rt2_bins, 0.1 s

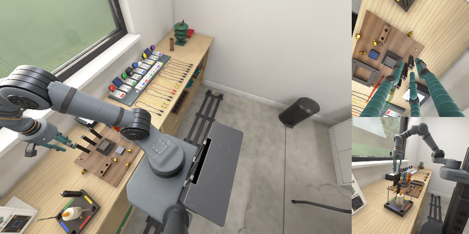R 577 145 189, -1 1 -100, 28 96 0, 40. Base. Camera -30 106 839, 23 -48 -85, -90 -43 0

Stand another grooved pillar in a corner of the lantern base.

0 131 124 128 128 128 128 176 128 128 128
